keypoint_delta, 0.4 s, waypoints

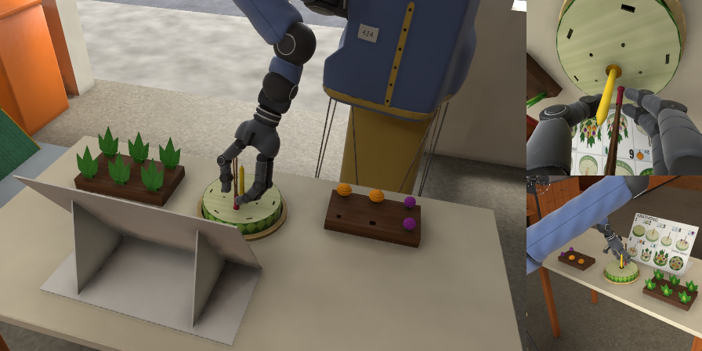R -50 655 808, -37 88 -30, 78 12 -61, 30, tips 0 -27 176, 15 26 178, -15 25 178. Base. Camera 1542, 1 60 80, 100 -2 0

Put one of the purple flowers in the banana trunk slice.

R509421499497500503504501498t500500499i500500500m500500500 B500500500
